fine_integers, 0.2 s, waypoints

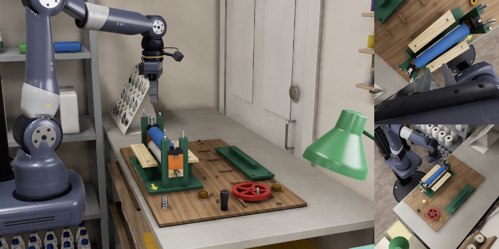R 418 113 1140, 0 1 -100, -33 -94 -1, 30. Base. Camera 111 -1284 1415, 28 93 -25, 96 -29 -1
41790,11346,113979,-30882,5201,13,2950,0,0,0

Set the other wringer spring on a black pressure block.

41004,5466,113800,-30502,7495,-32,2951,1,-6,1
